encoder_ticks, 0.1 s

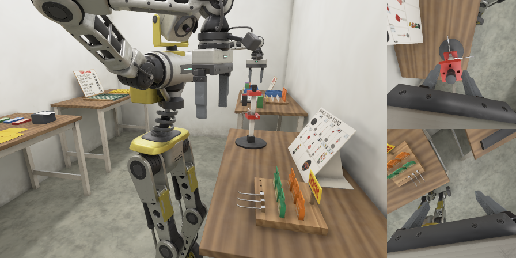R joints -11 123 24 115 123 -85 34, 348 -319 1166, 0 0 -100, 0 -100 0, 110. L joints 54 117 -50 96 107 -95 -99, 232 587 1128, 0 -1 -100, -99 -11 0, 51. Torso joints 472. Base. Camera 541 -782 1277, -44 84 -31, 89 46 -1
1920,3446,2324,3362,3452,1079,2440,110,2659,3379,1475,3136,3260,972,925,51,472,0,0,2048

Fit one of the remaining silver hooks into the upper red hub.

1919,3446,2324,3361,3452,1079,2439,110,2658,3381,1453,3244,3275,1026,1107,51,472,0,0,2048
